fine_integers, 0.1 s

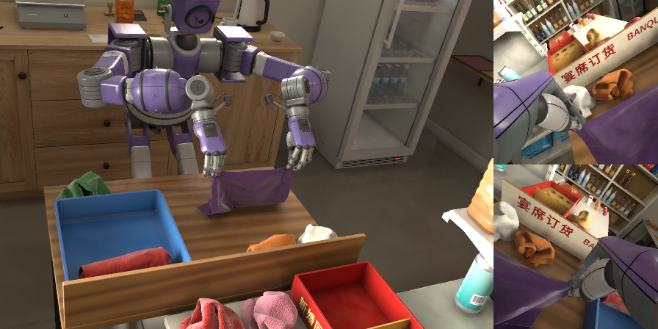R 629 -60 186, 5 6 -100, 100 -1 5, 0, tips 13 41 125, 20 52 126, 4 50 125, -13 47 121. L 630 175 186, 5 -7 -100, -100 0 -5, 0, tips 12 -45 125, 22 -48 125, 4 -53 127, -13 -47 122. Base. Camera 1686 -533 927, -75 40 -52, 38 91 16
62920,-6007,18580,-22189,-22031,-1248,0,1313,4108,12504,1970,5164,12587,415,4950,12544,-1266,4681,12135,63033,17534,18556,22032,-22141,1288,0,1237,-4475,12470,2201,-4762,12482,404,-5265,12687,-1279,-4725,12192,0,0,0

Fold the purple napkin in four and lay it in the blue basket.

64857,-6003,16651,-22275,-22144,-1427,0,1642,6141,11711,1945,3790,12014,456,4404,12277,-1262,4765,12157,64888,17481,16663,22115,-22263,1424,25,1711,-6459,11690,2016,-3770,12047,477,-4278,12207,-1279,-4721,12193,-8,9,0
